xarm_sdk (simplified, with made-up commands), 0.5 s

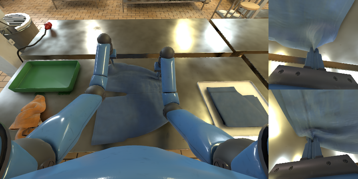R 629 -181 26, 17 0 -99, 1 100 0, 5. L 730 171 57, 25 0 -97, 1 100 0, 4. Base. Head 0 57. Camera 100 0 643, 54 0 -84, 0 -100 0
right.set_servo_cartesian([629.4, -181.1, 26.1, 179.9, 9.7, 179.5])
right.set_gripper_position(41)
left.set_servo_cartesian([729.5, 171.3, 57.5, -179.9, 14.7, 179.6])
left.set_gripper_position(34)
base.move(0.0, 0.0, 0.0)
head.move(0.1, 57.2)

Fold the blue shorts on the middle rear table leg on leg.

right.set_servo_cartesian([627.1, -181.2, 26.2, 179.9, 9.9, 179.4])
right.set_gripper_position(0)
left.set_servo_cartesian([727.2, 171.4, 59.2, -180.0, 14.8, 179.6])
left.set_gripper_position(0)
base.move(0.0, -0.1, 0.0)
head.move(0.0, 57.2)
